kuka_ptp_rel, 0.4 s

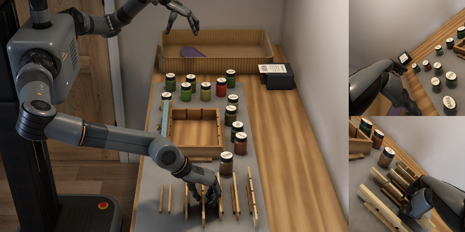R joints 45 91 -66 99 77 -28 20, 612 -443 44, 5 0 -100, 99 16 5, 14, tips 17 32 123, 25 62 125, 6 64 124, -14 64 121. L joints 23 60 5 130 58 -101 37, 518 315 256, 0 0 -100, -100 0 0, 96, tips 17 13 122, 29 -106 123, 6 -107 125, -18 -107 121. Torso joints 588. Camera 599 -1515 1034, -5 84 -55, 100 5 -2

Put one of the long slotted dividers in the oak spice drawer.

R: PTP_REL {A1 -0.01, A2 -0.12, A3 0.00, A4 -0.21, A5 0.14, A6 0.08, A7 -0.16}
R: GRIP(17.8)
R: SET_thumb({thumb_x -0.5, thumb_y -7.8, thumb_z 2.9})
R: SET_index({index_x -0.1, index_y 5.3, index_z 1.4})
R: SET_middle({middle_x 0.0, middle_y 1.0, middle_z 1.0})
